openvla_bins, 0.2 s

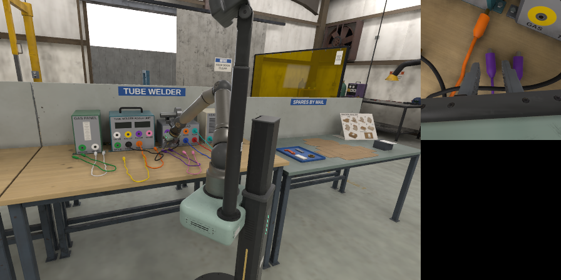R -295 42 1506, -50 66 56, 60 -19 77, 33. Base. Camera 530, 5 -96 -28

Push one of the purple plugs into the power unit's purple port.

122 140 136 128 128 128 77 128 128 128
